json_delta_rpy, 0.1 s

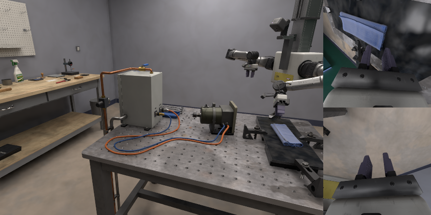R 320 -115 173, 0 0 -100, 55 -83 0, 30. L 460 463 41, 28 55 -79, -35 -71 -61, 30. Base. Camera 1334 1456 443, -14 -94 -31, -99 14 0

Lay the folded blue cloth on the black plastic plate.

{"left": {"position": {"x": -4.2, "y": -8.2, "z": 18.9}, "rotation": {"roll": -0.9, "pitch": 0.8, "yaw": -0.2}, "grip": 0.63}}
